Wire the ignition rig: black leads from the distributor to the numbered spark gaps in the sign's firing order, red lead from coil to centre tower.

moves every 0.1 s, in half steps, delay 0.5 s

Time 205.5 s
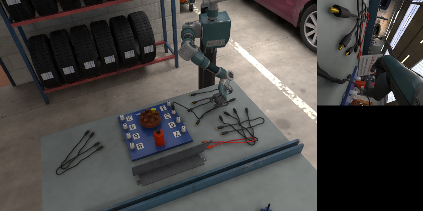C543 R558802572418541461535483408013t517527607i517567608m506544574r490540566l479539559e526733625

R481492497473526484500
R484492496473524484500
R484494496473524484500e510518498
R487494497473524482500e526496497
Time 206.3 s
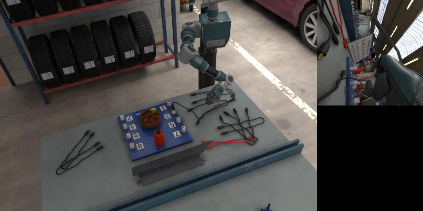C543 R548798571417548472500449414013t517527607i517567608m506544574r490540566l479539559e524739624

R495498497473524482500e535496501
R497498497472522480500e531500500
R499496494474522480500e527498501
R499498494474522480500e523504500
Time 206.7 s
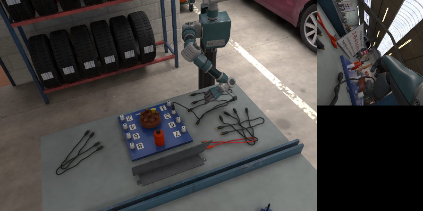C543 R546798570419553476479435427013t517527607i517567608m506544574r490540566l479539559e531735624

R499500496474522480500e519504501
R499500496474520480500
R500500494474520478500e506508500
R500502492474520478500
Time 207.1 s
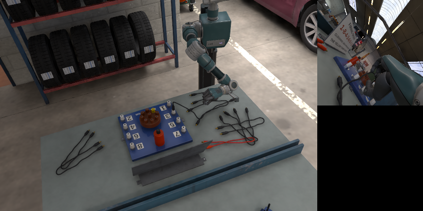C543 R545798569422559478460427445013t517527607i517567608m506544574r490540566l479539559e537734624

R499504490474520478500
R499506490474520478500
R499506488475520475500
R501508487475520475500
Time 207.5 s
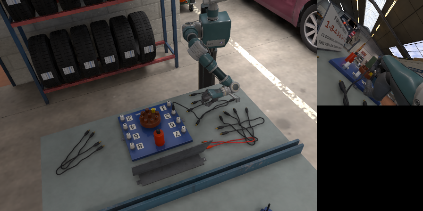C543 R545798568428566478442426466013t517527607i517567608m506544574r490540566l479539559e541734624

R498508486477520475500
R500510484477518473500
R497512480479518472500
R497514480480518472500
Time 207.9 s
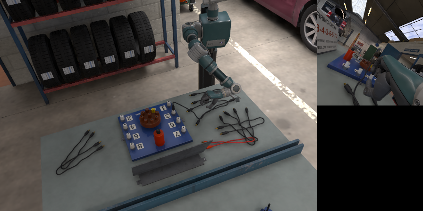C543 R545800565436573475428432489013t517527607i517567608m506544574r490540566l479539559e541737624

R495514479482520471500
R493514479484520469500
R490514478486520469500
R484514479488520468500
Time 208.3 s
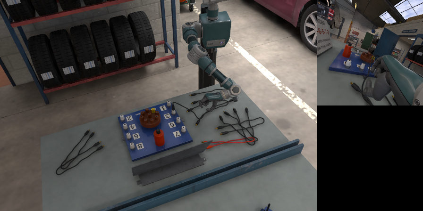C543 R544802561446579471416446510013t517527607i517567608m506544574r490540566l479539559e539740624

R481514484490522468500
R475512492492522469500
R469512500494522468500
R467524506497520472500
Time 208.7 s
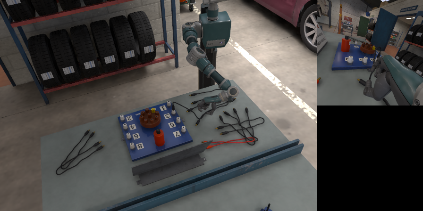C543 R543806556459585468410467527013t517527607i517567608m506544574r490540566l479539559e538743623

R469536510498518478500
R482542509501510487500
R493538506
R501524506500500500500
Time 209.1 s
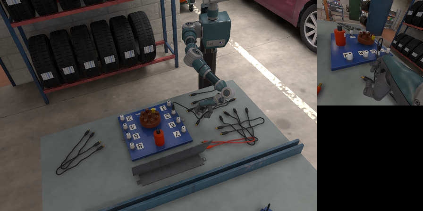C543 R540809553473591467410489543013t517527607i517567608m506544574r490540566l479539559e533745623

hold
hold
hold
hold
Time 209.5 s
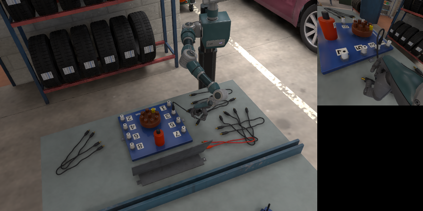C543 R534816554482593469415501552013t517527607i517567608m506544574r490540566l479539559e526747624

hold
hold
hold
R501498504
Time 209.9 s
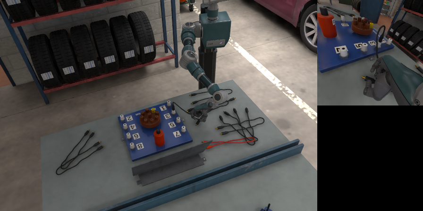C543 R534818554482593469415501552013t517527607i517567608m506544574r490540566l479539559e526749624

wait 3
R507506502
R511512503
R511518503
R507518502500500498500
R503524503
R503526503
R503524503i500500499
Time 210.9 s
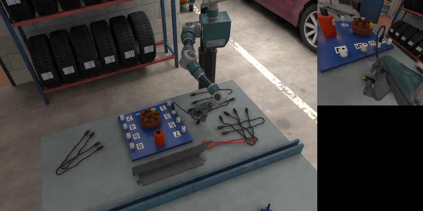C543 R535818554482593469415501552013t517527607i517567608m506544574r490540566l479539559e526749624

R503516503
R499508504
R496508507
hold
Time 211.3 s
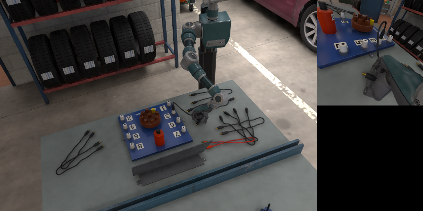C543 R536823554483594469415502552013t517527607i517567608m506544574r490540566l479539559e528752624

Rm500500502
Rm500500503
Rt501505500i501496501m500500502
hold
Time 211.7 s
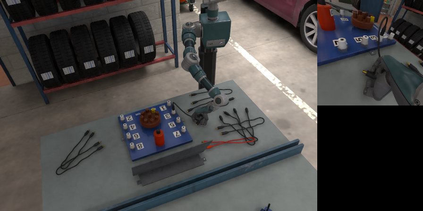C543 R536826555483594469415501552014t517527607i517567607m506544573r490540566l479539559e529754624

Ri501495501
Ri500495500
Rt500501500i500499500
Rt500501500
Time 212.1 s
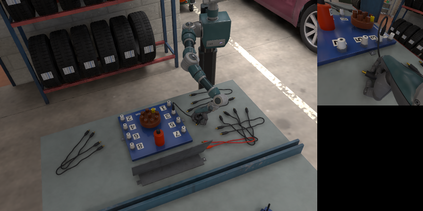C543 R536826555483594469415501552013t517527607i517567607m506543572r490540566l479539559e528754624

Rt500503500i500501499
Rt500503500
Rt500503500
Rt500501498i500496498
